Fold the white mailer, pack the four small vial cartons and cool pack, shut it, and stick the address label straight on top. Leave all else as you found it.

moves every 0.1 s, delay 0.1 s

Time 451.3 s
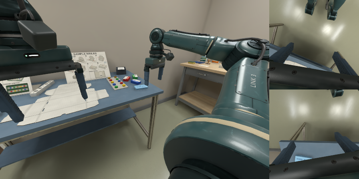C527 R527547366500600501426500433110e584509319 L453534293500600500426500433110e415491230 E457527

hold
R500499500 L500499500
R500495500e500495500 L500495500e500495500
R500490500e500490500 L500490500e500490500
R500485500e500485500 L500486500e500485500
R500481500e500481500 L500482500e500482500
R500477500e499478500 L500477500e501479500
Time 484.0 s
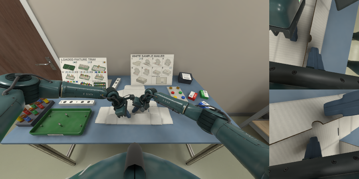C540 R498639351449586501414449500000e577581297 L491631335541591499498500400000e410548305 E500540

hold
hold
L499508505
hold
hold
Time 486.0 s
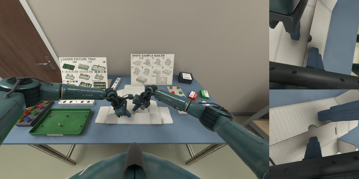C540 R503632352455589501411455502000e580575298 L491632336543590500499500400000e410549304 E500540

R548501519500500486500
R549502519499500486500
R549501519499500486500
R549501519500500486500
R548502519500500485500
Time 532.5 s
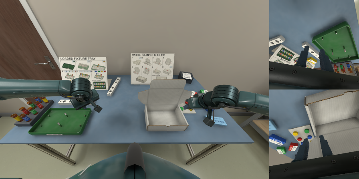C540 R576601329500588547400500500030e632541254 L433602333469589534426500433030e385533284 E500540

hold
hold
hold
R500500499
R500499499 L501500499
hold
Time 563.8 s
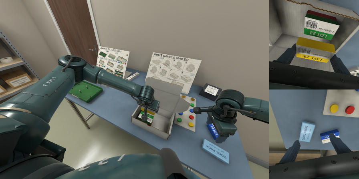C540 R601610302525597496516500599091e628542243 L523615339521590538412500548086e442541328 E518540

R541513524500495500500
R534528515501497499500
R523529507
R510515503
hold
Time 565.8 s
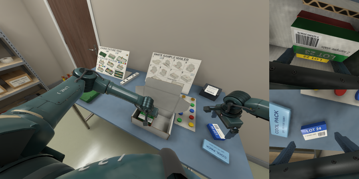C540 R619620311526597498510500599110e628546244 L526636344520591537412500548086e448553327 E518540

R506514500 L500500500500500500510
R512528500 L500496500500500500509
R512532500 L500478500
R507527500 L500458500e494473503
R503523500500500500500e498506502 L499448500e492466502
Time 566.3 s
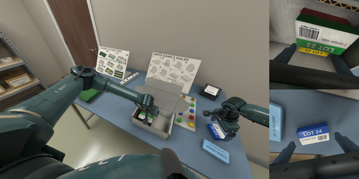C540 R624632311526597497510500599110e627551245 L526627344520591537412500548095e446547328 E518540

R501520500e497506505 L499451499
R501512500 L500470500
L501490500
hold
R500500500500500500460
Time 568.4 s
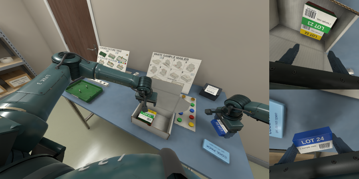C540 R622620310526597498510499600086e629544242 L518609345517594531405507531071e436537327 E518540

R465477483499488500500 L478491504490485497500
R458486480500486500500 L478491504491485498500
R455493479500486501500e502494498 L478490504491486498500
R454496479499486501500 L478490504490486497500
R453497481499486500500 L478490504490485497500
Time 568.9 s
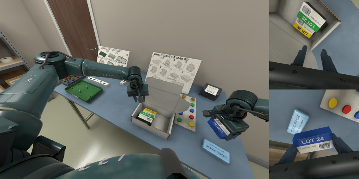C540 R602610300526597504487499599086e630541239 L506604347516597518401516502040e424536325 E518540

R451497487500486500500 L478490504491485497500
R450498496500485501500 L479490503491485498500
R450498507499484501500 L478490503490485498500
R451499516499483500500 L478491504490485497500
R454500523500484500500 L478491504491486497500
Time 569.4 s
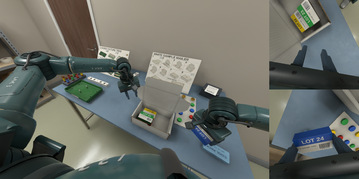C540 R575609298524597510460500592086e622541255 L494598349518598505406518471040e413536321 E518540

R455500526501485500500e471499540 L479490504491486497500
R456500527501485501500e469497537 L479490504491486498500
R456500528500484501500e467499534 L479490504490485498500
R456500528500484500500 L479490503490485497500
R455499528501485500500 L479489504491485497500
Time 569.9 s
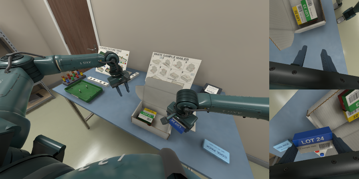C540 R551608313520597516435500576086e605541275 L482593351523597493419515443040e405536316 E518540

R456499527501485500500 L479489504491486498500e489496492
R457500527500485501500 L480489504491486497500
R457501528500484501500 L479490504490485497500
R461503529501485500500 L479490504490485497500
R477513532501490500500 L480489504491486498500
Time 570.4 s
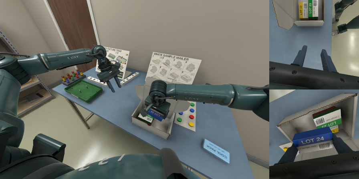C540 R527609328514597521416500554086e585542287 L471587353532593484439507421040e398535311 E518540

R494521532500495500500 L481490504491487498500
R503517521500498501500 L489494503494492498500
L496498501498497499500
R502500501501500500500
hold
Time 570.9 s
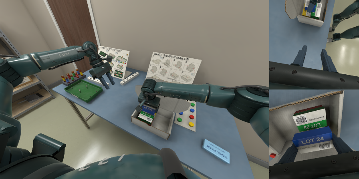C540 R523615339512597522412500547086e580546288 L464584354538590479452500412040e396535309 E518540

hold
hold
R505509509
R509518516
R507523513
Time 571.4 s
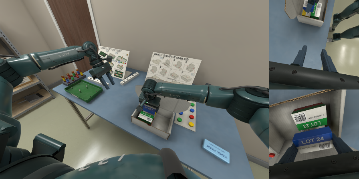C540 R525619342512597523412500548086e579548288 L465583354538590480452500412040e396535309 E518540

R504522506
R501522502
R501520501
R500513500
hold
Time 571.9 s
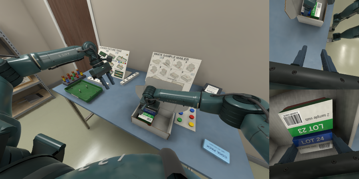C540 R527629344512597523412500548086e577554288 L465584354538590480452500412040e396535309 E518540

R500500500
hold
R500500500500500500510
R500500500500500500509
hold
hold
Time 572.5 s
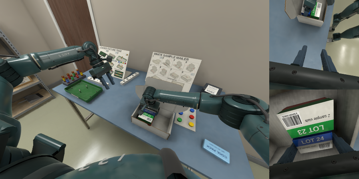C540 R527630344512597523412500548095e577554288 L465584354538590480452500412040e396535309 E518540

R500496500
R500478500
R501459499500501500500
R504458490500505501500
R507469479499510502500
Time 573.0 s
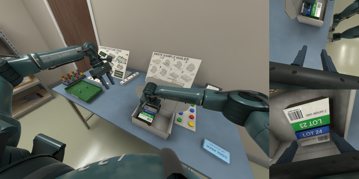C540 R527618343512597523413500549095e581547288 L465584354538590480452500412040e396535309 E518540

R510481470499514502500
R513489464499517502497
R516494463499518503500
R519496466499518503500
R523498472499518503500
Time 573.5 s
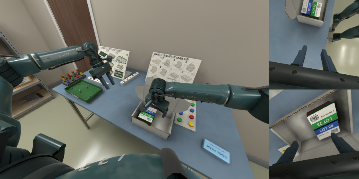C540 R534609326513597519430496571092e594543282 L465584354538590480452500412040e396535309 E518540

R526499477498519503500
R529501480498519503500
R531502483499518503500
R532502484499518503500
R532501484499518503500
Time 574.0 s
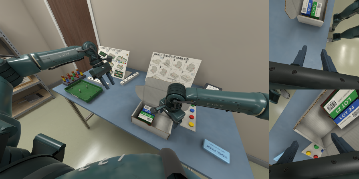C540 R549609315513598513459494591092e609544271 L465584354538590480452500412040e396535309 E518540

R532501484499518503500
R532502484499518503500
R532502485499517502500
R532502485499518502500
R532501484499518503500
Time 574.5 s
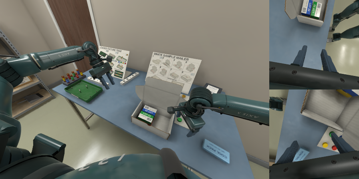C540 R566610306511599507492493599092e621545256 L465584354538590480452500412040e396535309 E518540

R532501484499518503500
R532502484499518503500
R532502484499518503500
R532501484499518503500
R532501485499518503500
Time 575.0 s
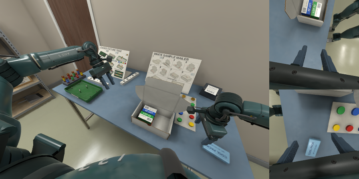C540 R584611297506600503527495596092e630545237 L465584354538590480452500412040e396535309 E518540

R531502485499518503500
R532502485499518502500
R528503486499517502500e505495473
R525507488499517503500
R519521491500512502500
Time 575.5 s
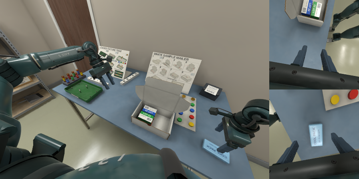C540 R600613289501600500557499582092e633545222 L465584354538590480452500412040e396536309 E518540

R514532493
R508523496500502500500
R502508499
hold
hold
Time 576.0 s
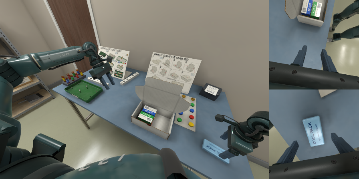C540 R605622287500600500564500577092e633547220 L465584354538590480452500412040e396536309 E518540

R501518500500500500490
R503536500
R502537500
R500528500
R500515500
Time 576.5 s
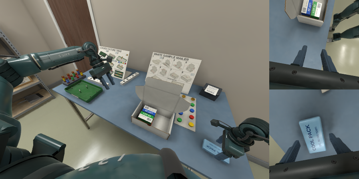C540 R606635287500600500564500577082e632551223 L465584354538590480452500412040e396536309 E518540

hold
hold
R500500500500500500460
R500500500500500500460
R500500500500500500460
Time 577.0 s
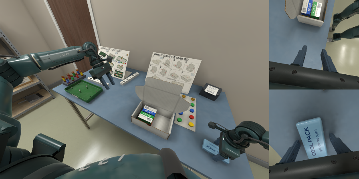C540 R606638287500600500564500577074e632552223 L465584354538590480452500412040e396536309 E518540

R500500499500500500460
R500500499500500500460
R500500500500500500490
R500500500500500500490
R500500500500500500490
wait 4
R500477501
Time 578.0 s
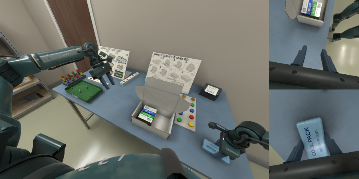C540 R606638287500600500564500577057e632552223 L465584354538590480452500412040e396536309 E518540

R499455501
R494446504500499500500
R488453506500497500500e501484503
R485467508500491500500e500488509
R484482508499485500500e499496513
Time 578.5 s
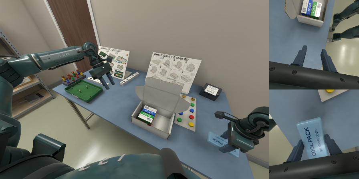C540 R602615289500600500559500581057e633545222 L465584354538590480452500412040e396536309 E518540

R482491509500482500500
R479495510500481500500
R476497511500481500500
R475498512500481500500
R475498512500481500500
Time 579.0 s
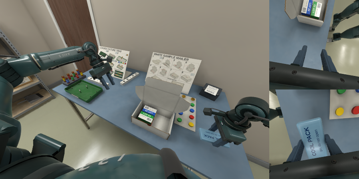C540 R590612294500600500527500596057e631545233 L465584354537590480452500412040e396536309 E518540

R476498512500481501500
R475498512500481501500
R475499512501482500500
R476499512501482500500
R476498512500481500500e489496525
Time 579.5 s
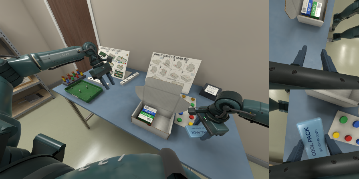C540 R577611301500600500492500600057e627546246 L465584354537590480452500412040e396536309 E518540

R475498512500481500500
R475498511500482500500
R475498511500481500500
R475499512500481500500
R475499512500482501500
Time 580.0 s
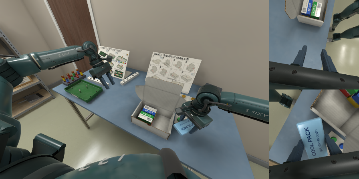C540 R563610308500600500457500590057e619545259 L465583354538590480452500412040e396535309 E518540

R475498512500482501500
R475498512500481500500
R475498512501481500500
R475498512501481500500
R476499512500481500500
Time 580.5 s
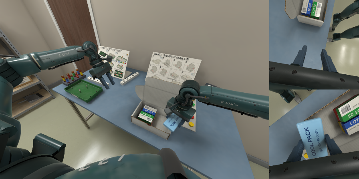C540 R549609314500600500428500569057e610545270 L465583354537590480452500412040e396535309 E518540

R478500512500482500500
R482503513500482500500
R492512520500488500500
R500520526500494501500
R502515519501497501500
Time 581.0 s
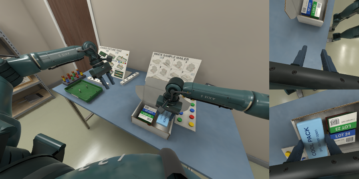C540 R542614324500600499413500549057e600548278 L465583354538590480452500412040e396535309 E518540

R501506507501499500500
hold
hold
R501511501
R502523501
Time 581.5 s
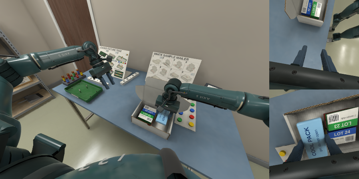C540 R543617326500600500412500548057e600550278 L465583354538590480452500412040e396535309 E518540

R501527500
R500524500
R500522500
R500523500
R500522500
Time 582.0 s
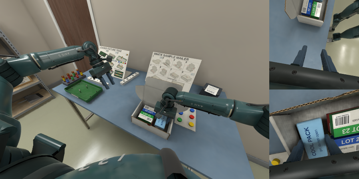C540 R543631326500600500412500548057e598557278 L465583354538590480452500412040e396535309 E518540

R500520500
R500513499
hold
hold
R500501500500500500510 L521495505498500497500
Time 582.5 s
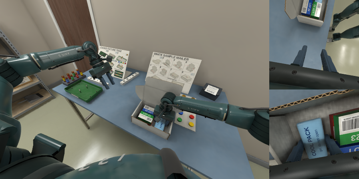C540 R543636326500600500412500548057e596560278 L465583354538590480452500412040e396535309 E518540

R500498500500500500508 L543491509497500494500
R500479500 L552489511496500493500e532495523
R501457500 L551488511496500492500
R501448498 L549488510496500492500
R502452496500502500500 L549489510496500492500
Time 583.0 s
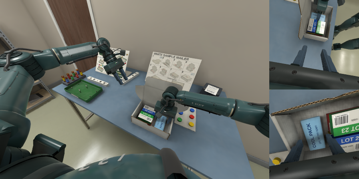C540 R543621326500600500412500548065e600552278 L490577360549583473452500412040e413534320 E518540

R504467493499508502500e512480494 L550489511496500492500
R506481490498514505500e515489490 L547489510496500493500
R507489487498517506500e517497487 L529493506498499496500
R508490486498518505500e518499485
R508490485498518505500e518499484
